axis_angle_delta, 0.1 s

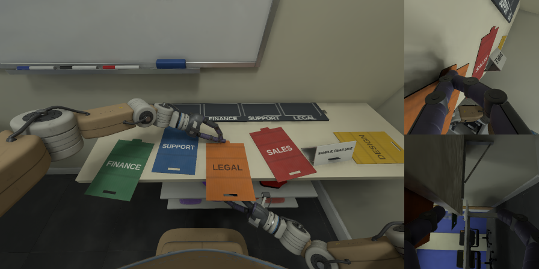R 292 -83 688, 55 84 0, 0 0 -100, 66, tips 0 -42 146, 0 41 147. L 478 -80 800, -2 -92 -40, 33 -38 86, 0, tips 0 -18 140, 0 -26 158. Base. Head 0 50. Camera 111 -1 1237, 64 0 -77, 0 -100 0

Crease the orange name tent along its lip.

right position: -0.6 -0.1 3.1; rotation: 0.00 0.98 0.17 1.3; gripper: 6.6; thumb: 0.0 -0.1 0.0; index: 0.0 0.0 0.0
left position: 0.0 0.0 -0.5; rotation: 0.99 0.03 0.16 0.6; thumb: 0.0 -1.5 -1.3; index: 0.0 1.7 -0.2
base: 0.0 0.0 0.0
